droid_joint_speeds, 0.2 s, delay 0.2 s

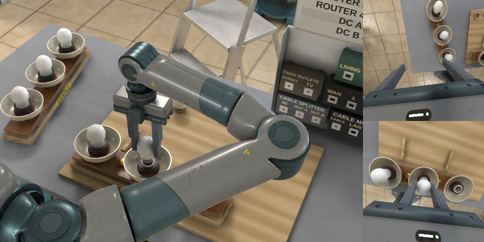R joints 97 45 -81 129 -77 98 -98, 454 -193 1015, 0 0 -100, 5 -100 0, 46. L joints -28 135 37 90 129 -90 25, 564 410 1205, 0 0 -100, 0 -100 0, 128. Torso joints 664. Base. Camera -264 -633 1917, 65 31 -70, 43 -90 -1

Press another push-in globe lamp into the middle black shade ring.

[-0.05, 0.00, -0.02, 0.01, -0.06, -0.02, 0.01, 0.73, -0.01, 0.00, 0.00, -0.01, 0.00, 0.00, 0.00, 0.00, 0.000, 0.000, 0.000, 0.00]
